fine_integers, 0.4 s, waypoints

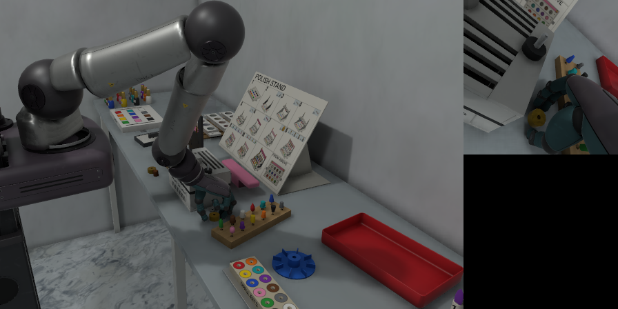R 400 -19 15, 1 0 -100, 99 -11 1, 35, tips 15 22 124, 24 71 125, 6 71 125, -10 40 66, -21 39 59. Base. Camera -23 -860 599, 45 80 -40, 87 -49 1
39987,-1853,1488,23398,20918,81,3456,1481,2185,12419,2412,7137,12503,650,7145,12485,-1001,4028,6595,-2148,3943,5910,0,0,0

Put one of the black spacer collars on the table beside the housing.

40015,-1906,2095,23400,20921,79,3431,1502,2115,12416,2333,7207,12512,638,7192,12483,-1003,4033,6614,-2126,3943,5912,-3,-2,-1
